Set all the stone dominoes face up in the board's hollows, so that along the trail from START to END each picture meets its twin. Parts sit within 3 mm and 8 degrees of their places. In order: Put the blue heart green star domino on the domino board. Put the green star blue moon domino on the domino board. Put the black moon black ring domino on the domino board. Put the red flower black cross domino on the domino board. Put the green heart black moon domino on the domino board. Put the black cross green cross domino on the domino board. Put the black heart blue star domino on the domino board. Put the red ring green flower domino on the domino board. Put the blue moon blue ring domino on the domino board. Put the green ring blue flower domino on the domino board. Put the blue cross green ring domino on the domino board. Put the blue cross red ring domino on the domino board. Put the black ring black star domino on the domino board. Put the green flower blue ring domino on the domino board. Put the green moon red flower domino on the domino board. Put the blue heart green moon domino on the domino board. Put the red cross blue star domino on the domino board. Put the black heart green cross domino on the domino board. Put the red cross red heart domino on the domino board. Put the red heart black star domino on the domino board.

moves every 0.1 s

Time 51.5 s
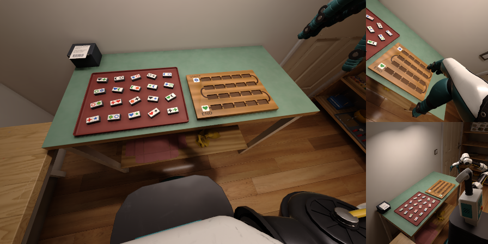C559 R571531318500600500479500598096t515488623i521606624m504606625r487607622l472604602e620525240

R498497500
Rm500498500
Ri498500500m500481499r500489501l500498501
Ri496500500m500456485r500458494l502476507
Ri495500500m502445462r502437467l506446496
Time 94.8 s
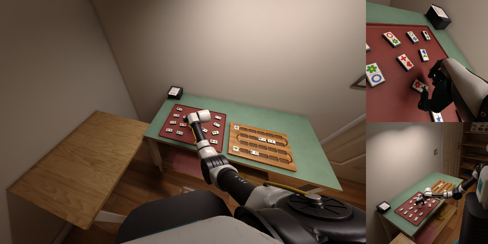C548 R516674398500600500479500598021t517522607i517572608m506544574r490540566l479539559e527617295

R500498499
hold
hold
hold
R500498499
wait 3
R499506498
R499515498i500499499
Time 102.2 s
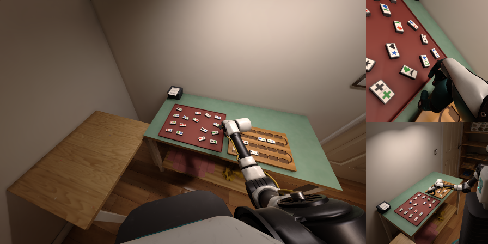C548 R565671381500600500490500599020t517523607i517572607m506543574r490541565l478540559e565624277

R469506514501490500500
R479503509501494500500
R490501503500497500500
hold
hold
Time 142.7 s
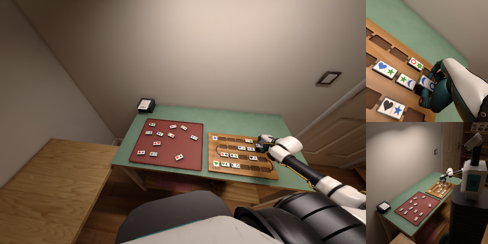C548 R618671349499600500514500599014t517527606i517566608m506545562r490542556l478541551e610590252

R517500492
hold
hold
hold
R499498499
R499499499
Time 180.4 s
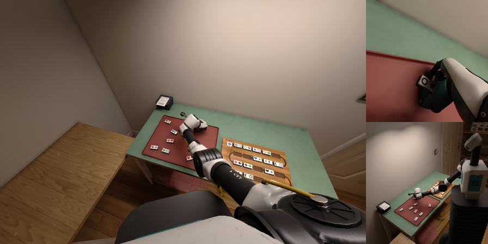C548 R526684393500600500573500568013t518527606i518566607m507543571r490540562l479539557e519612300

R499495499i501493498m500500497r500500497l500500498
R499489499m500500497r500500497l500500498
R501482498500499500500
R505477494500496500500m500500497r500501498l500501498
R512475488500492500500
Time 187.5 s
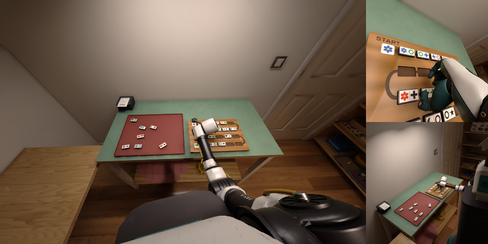C548 R541673379499600500549501587020t517522607i517571608m507544574r490540565l478540558e531627278

R484503512500511499500
R493501505501506499500
Rl500499501
hold
hold
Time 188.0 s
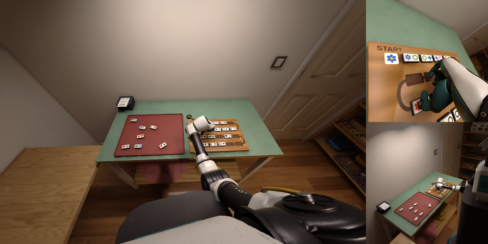C548 R535674383500600500562500579020t517522607i517571608m507544574r490540566l479539559e526624283

hold
hold
R499498499
hold
R499498498
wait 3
B500500503
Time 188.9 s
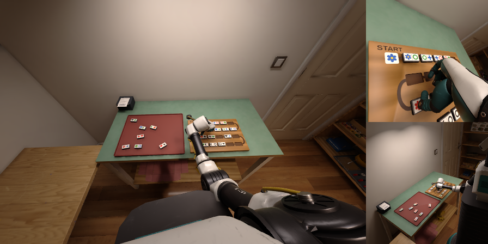C548 R535674383500600500561500579020t517522607i517571608m507544574r490540566l479539559e526624283

B499502511
B498504524
R498497499500500500500 B496507537
B495508548
B494510558
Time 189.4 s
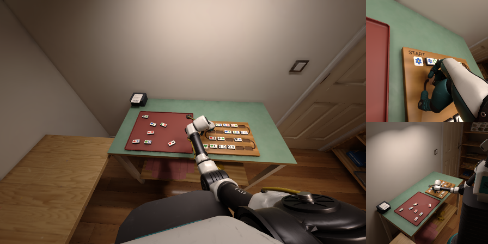C548 R534674383500600500561500579020t517522607i517571608m507544574r490540566l479539559e527624283

B494511566
B493513573
B492513578
B492514580
B492514581
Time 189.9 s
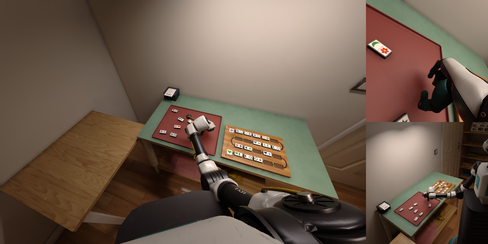C548 R535674383500600500561500579020t517522607i517571608m507544574r490540566l479539559e528624283

B492513577
B492512572
B493511567
B494510558
B496508547
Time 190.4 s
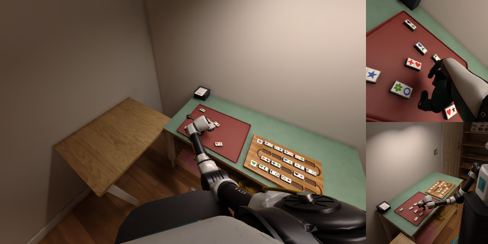C548 R535674383500600500561500579020t517522607i517571608m507544574r490540566l479539559e528624283

B497506536
B498504523
B499502510
hold
hold
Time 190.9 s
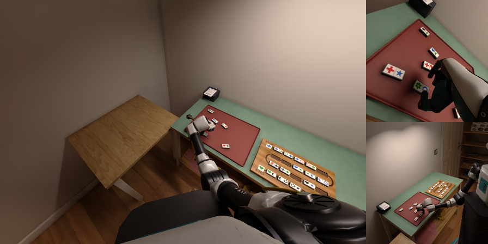C548 R535674383500600500561500579020t517522607i517571608m507544574r490540566l479539559e527624283

R500506498 B500500500
R500514496t500501499i500499499
R501519496t500503499i500497499m500500499r500500499l500500499
R500516498t500505500i500495500m500500501r500501500l501500500
R500512499r500501500
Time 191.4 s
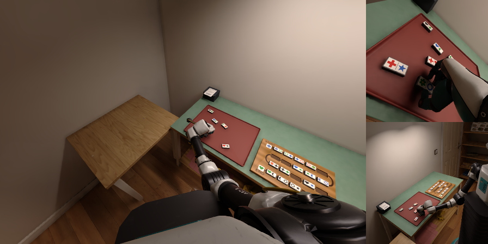C548 R535682383500600500561500579015t517526606i517567608m507544574r490540566l479539559e527625283

R499507499i500495500r500500501l500500501
Ri500495500
Rt500499499i500498499m500500499r500500499
Rt501502498i501497498m500500497r500500497l500501498
Rt501505498i501495497l501500497
Rm500500497r500500497l501501497
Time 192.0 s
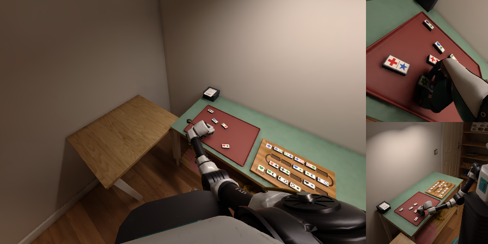C548 R535683383500600500561500579013t517526606i518565607m507544573r490540564l478539559e527625283

Rt500505499i501493498m500500497r500500497l501501497
Rm500500497r500500497
R500495499m500500497r500500497l500500498
R500489499t500505498m500500497r500500497l500500498
R504482500500498500500
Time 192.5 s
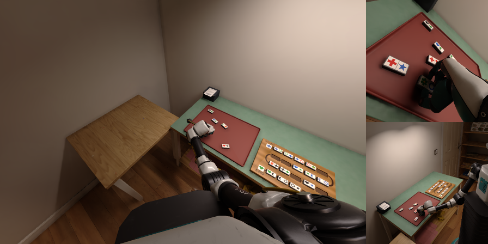C548 R535682382500600500561500579013t517527607i518565608m507544567r490540560l479540554e527625283

R511476499500496500500m500500497r500501497l500501498
R524473497500493500500
R537470496500489500500m500500497l500501498
R548475497500486500500m500501498r499501499
R553484497500484500500
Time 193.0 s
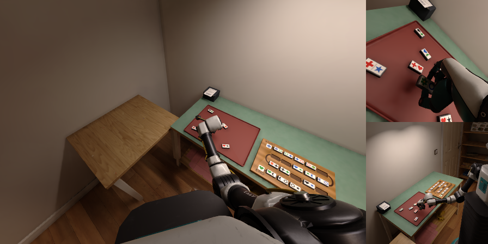C548 R550670382500600500549500587013t517527607i517566608m507544563r490541557l478541551e540627280

R555494496500483500500
R555498496500483500500r500502499
R552500496500484500500
R549503496501485500500
R540504496501488500500
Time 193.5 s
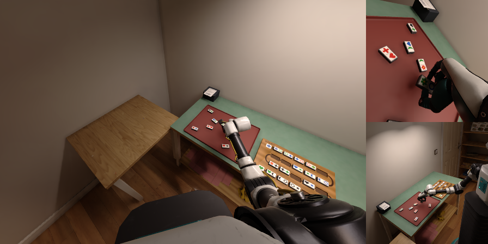C548 R577670380500600500521500598013t517527607i517566608m507545563r490543556l478541551e568623276

R529503497500492500500
R515500499500495500500
R506499499
hold
hold
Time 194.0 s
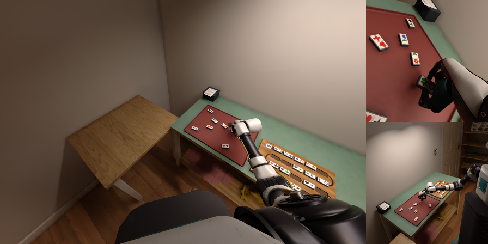C548 R586671380500600500513500599013t517527607i517566608m507545563r490543556l478541551e575619275

hold
hold
hold
R498498500
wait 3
B500498497
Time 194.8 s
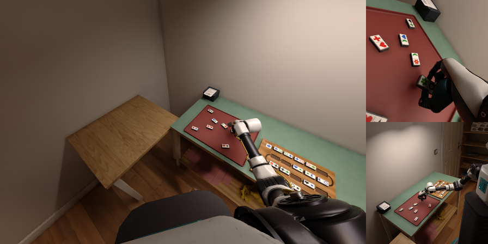C548 R585671380500600500513500599013t517527607i517566608m507545563r490543556l478541551e575620276

B500492488
B500483475
B499474462
B499467451
B499460442
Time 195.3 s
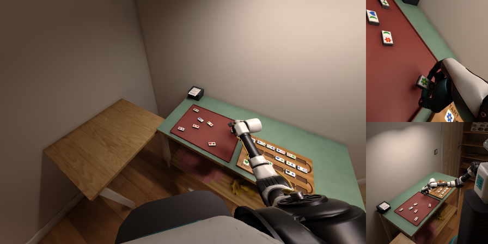C548 R586671380500600500513500599013t517527607i517566608m507545563r490543556l478541551e573619277

B498456435
B497453430
B497452428
R498497498 B498454431
B498456434
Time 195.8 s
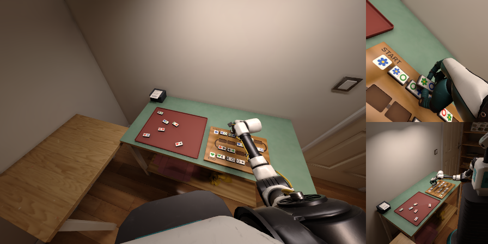C548 R585671380500600500513500599013t517527607i517566608m507545563r490543556l478541551e571619276

B498461441
B499467451
B499475463
B500483475
B500493489
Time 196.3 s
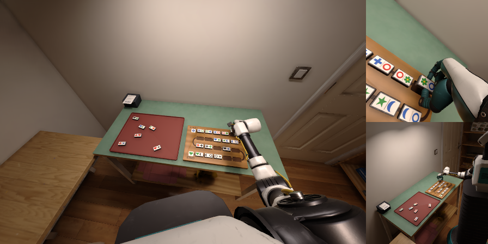C548 R584671380500600500513500599013t517527607i517566608m507545563r490543556l478541551e572620276

hold
hold
hold
hold
hold
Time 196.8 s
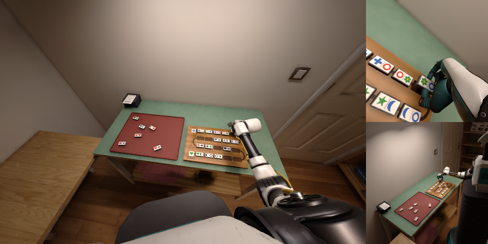C548 R586671380500600500513500599013t517527607i517566608m507545563r490543556l478541551e575620276

hold
hold
hold
hold
hold
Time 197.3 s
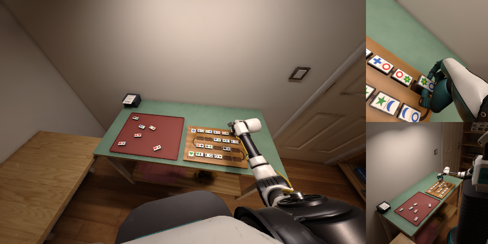C548 R585671380500600500513500599013t517527607i517566608m507545563r490543556l478541551e575620276

R501506498500500501500
R502514497
R501516497
R499512498
R499508499
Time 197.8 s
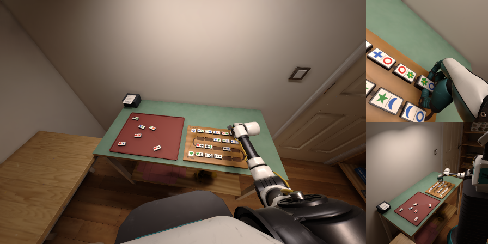C548 R586677379499600500513500599013t517527607i517566608m507545563r490543556l478541551e573620276

R499506499
R499504499
R499503499
R499501499
hold
R499499499
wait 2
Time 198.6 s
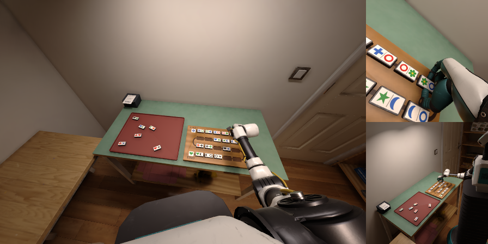C548 R586680379499600500513500599013t517527607i517566608m507545563r490543556l478541551e572621276

Rt500502499i501496499
R499498499t500499500i500499500
R499497499t500498500i500502500
R499496500t499496500i499503500
R499491499
R498486499500501500500t500499500i500501500
R492481498500505500500t500498500i500503500m500499503r500498502l500499501
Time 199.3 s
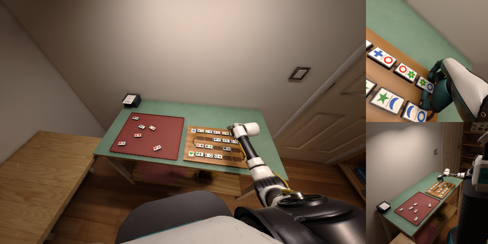C548 R586677379499600500513500599018t517523607i517569608m507545563r490543556l478541551e573621275

R482478498500510500500t500499500m500499507r500499504l500499503
R467481498500518500500m500498507r500498507l501497504
R455487497500526500500i500501499m500500506l501499505
R444494497499533500500m500500504r500500504
R437500496499537499500m500501503r500500502l500500503
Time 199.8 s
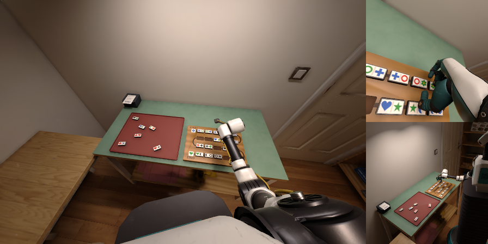C548 R571670378499600501542500591020t517523607i517571608m507543571r490541563l479539556e556627276

R437505497499537499500r500500502
R443507497499533499500l500500502
R457506498500525499500m500500501r500499501
R472505498500516499500r500499501
R487503498500508499500
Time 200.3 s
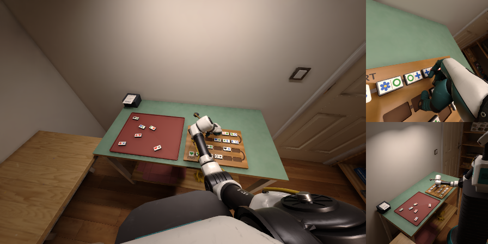C548 R545674377500600500585500553020t517522607i517572607m507544574r490540565l478539559e529625282

hold
R498499498
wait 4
R500498499
hold
hold
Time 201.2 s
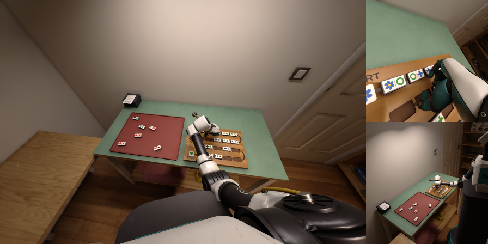C548 R543674376500600500586500551020t517522607i517572607m507544574r490540566l478539559e527625283

hold
R500499499 B501501503
B505503514
B510507528
B515512543
R497499501499500500500 B519515555
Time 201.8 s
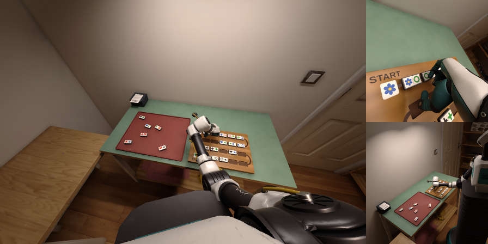C548 R543674377500600500586500551020t517522607i517572607m507544574r490540566l478539559e526625284

R497499501 B523518565
B525520571
B526521574
B526520575
B524519571
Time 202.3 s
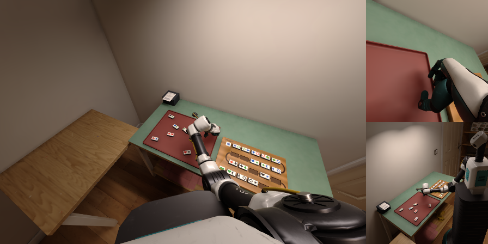C548 R543674376500600499586500551020t517522607i517572607m507544574r490540566l478539559e525625285

B522518564
B518515553
B514511541
B509507527
B504503512
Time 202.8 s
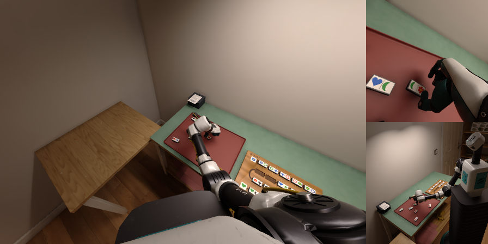C548 R544674376500600499586500551020t517522607i517572607m507544574r490540566l478539559e528625282

hold
hold
hold
hold
hold
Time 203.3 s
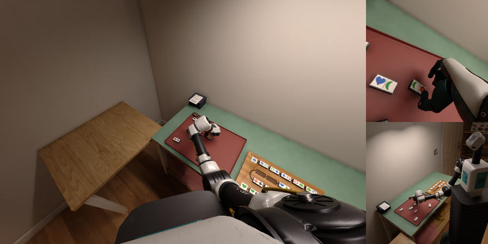C548 R543674376500600500586500551020t517522607i517572607m507544574r490540566l478539559e527625283

hold
R499498499
hold
hold
R498506499
